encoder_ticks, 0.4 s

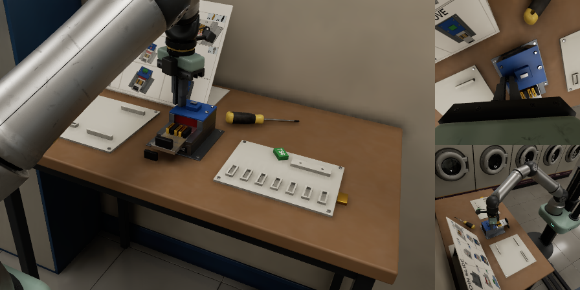R joints 28 52 50 76 -41 70 -137, 660 -6 83, 0 0 -100, -32 -95 0, 7. Torso joints 479. Camera -150 -404 513, 80 29 -52, 38 -92 7
2372,2645,2621,2908,1587,2848,485,7,479

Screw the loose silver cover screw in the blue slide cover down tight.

2318,2602,2507,2908,1686,2810,1026,0,477
